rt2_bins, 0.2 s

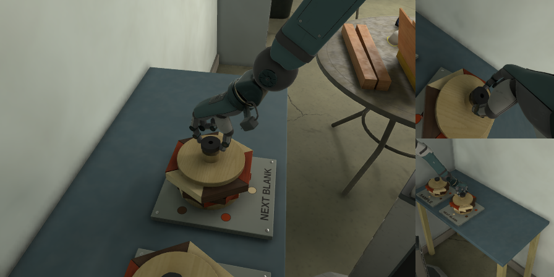R 216 -490 160, -1 -2 -100, 29 -96 2, 26, tips 15 18 124, 15 75 125, 7 45 63. Base. Camera 590 -130 631, -53 -53 -66, -70 72 -1

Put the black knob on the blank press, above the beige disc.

0 128 128 129 129 129 128 176 128 123 128 128 134 128 128 128 128 128 128 128
